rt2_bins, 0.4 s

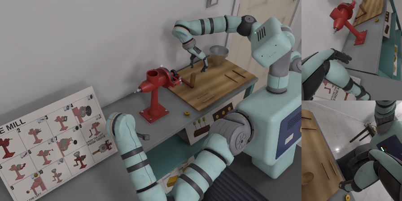R 478 -58 1003, 1 3 -100, -93 -37 -2, 40, tips 13 13 105, 20 65 105, 5 66 105. L 336 446 984, 0 0 -100, -77 64 0, 81, tips 13 10 103, 18 -89 104, 3 -89 105. Base. Camera -236 818 1779, 58 -47 -67, -63 -77 0

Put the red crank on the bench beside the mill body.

0 141 118 126 127 131 69 127 128 128 128 128 128 128 128 128 128 128 128 128 128 128 128 0 128 128 128 128 128 128 128 128 128 128 128 128
